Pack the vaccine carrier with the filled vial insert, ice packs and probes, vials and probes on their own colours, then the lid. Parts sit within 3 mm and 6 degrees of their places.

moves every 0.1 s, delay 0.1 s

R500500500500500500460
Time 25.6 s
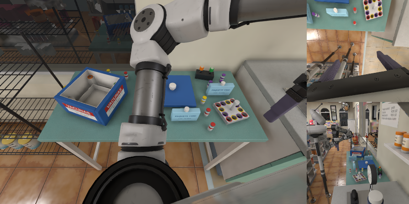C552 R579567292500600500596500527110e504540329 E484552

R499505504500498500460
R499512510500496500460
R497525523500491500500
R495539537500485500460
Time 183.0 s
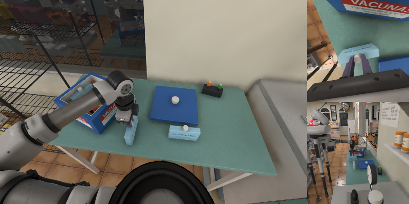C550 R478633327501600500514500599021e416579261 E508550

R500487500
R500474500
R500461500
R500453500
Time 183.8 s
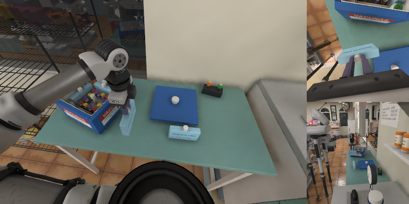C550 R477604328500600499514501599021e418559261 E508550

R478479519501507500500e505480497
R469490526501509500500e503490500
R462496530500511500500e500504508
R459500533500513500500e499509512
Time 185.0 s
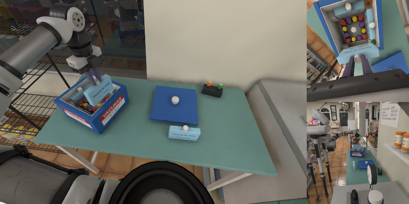C550 R444597355500600500548500588021e421555269 E508550

hold
R500501500
R500504500
R500504500
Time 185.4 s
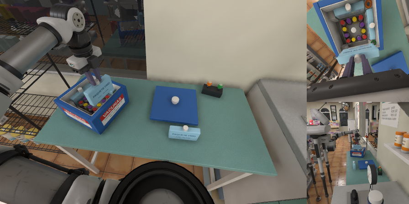C550 R444598355500600500548500588021e421556269 E508550

R500503499
hold
R500500500
hold
hold
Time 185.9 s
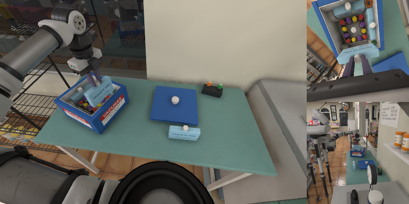C550 R444599355500600500548500588021e421556269 E508550

R500503500
R500507501
R500513501
R501519500
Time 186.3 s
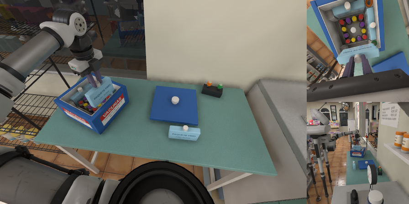C550 R444602355500600500548500588021e420558269 E508550

R501522500
R501524499
R502524499
R502524499
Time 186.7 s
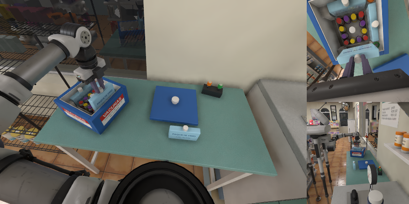C550 R445612355500600500548500588021e419563269 E508550

R501524499
R501524499
R500522500
R500519500
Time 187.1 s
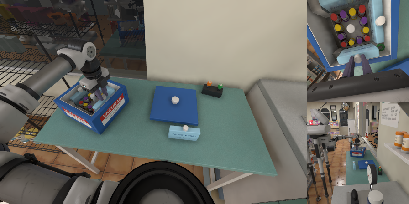C550 R445623355501600500548500588021e418568268 E508550

R500513500
R500509500500500500513
R500504500
R500501500
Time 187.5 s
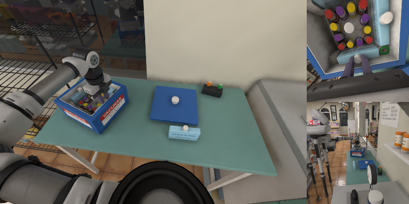C550 R445628355500600500548500588021e418571269 E508550

hold
hold
R500500500
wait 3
R500493500
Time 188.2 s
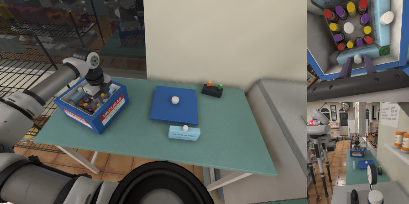C550 R445629355501600500548500588034e418571269 E508550

R500485500
R500478500
R501476499500499500500
R506483498500496500500
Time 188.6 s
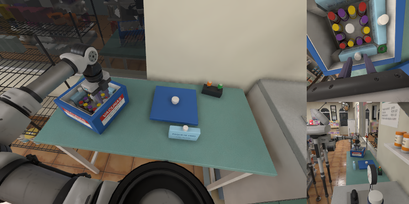C550 R445622355500600500548500588034e418566268 E508550

R512493496500493500500
R525498491500485500500
R538500487500477500500
R549500483500471500500
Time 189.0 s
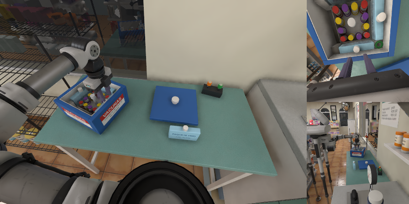C550 R453618352500600500531500595034e419563268 E508550

R556500480499466500512
R559500479499464500500
R560500479500464500500
R560500479500463500500
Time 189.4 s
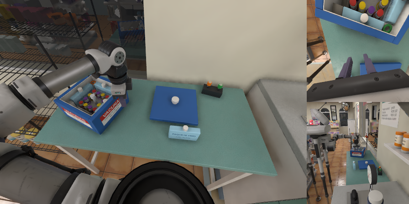C550 R478618343499600500482500598034e422556274 E508550

R560500478500463499500
R560500478500464499500e516491531
R560500479500464499500e518499538
R560500479499463499500e522504544
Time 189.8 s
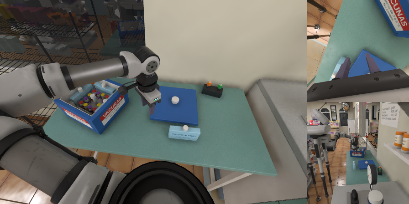C550 R504618334499600500433499574046e429550287 E508550

R559499479499463499500e529498545
R555500480500466500500e530500544
R549501482500470500500e533499540
R537504487500477499500e526505531
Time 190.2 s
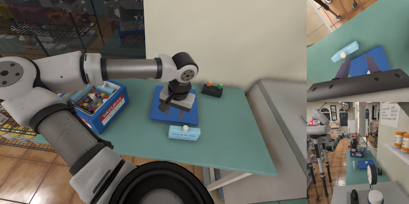C550 R528618325499600500405499531046e443550307 E508550

R524508492500485499500e517513523
R511515496500492500500e509515515
R504519499500497500500
R501514500
